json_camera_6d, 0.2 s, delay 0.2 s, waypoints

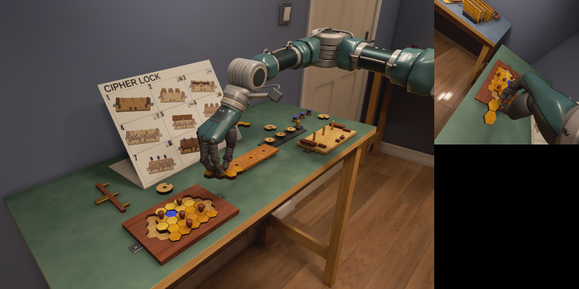R 9 52 708, 5 91 42, -76 31 -57, 8, tips 15 34 124, 24 55 125, 6 59 125, -10 40 64, -22 39 58. Base. Camera 461, -3 -90 -44
{"arm": {"position": [0.009, 0.052, 0.708], "rotation": [0.649, 0.293, -0.702, -0.759, 0.309, -0.573], "gripper": 0.008, "thumb": [0.015, 0.034, 0.124], "index": [0.024, 0.055, 0.125], "middle": [0.006, 0.059, 0.125], "ring": [-0.010, 0.040, 0.064], "little": [-0.022, 0.039, 0.058]}, "base": [0.000, 0.000, 0.000]}

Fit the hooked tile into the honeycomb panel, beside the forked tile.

{"arm": {"position": [-0.061, 0.072, 0.673], "rotation": [0.205, 0.406, -0.891, -0.978, 0.119, -0.171], "gripper": 0.006, "thumb": [0.015, 0.036, 0.124], "index": [0.023, 0.055, 0.125], "middle": [0.006, 0.058, 0.125], "ring": [-0.010, 0.040, 0.064], "little": [-0.021, 0.039, 0.059]}, "base": [0.001, 0.000, 0.000]}
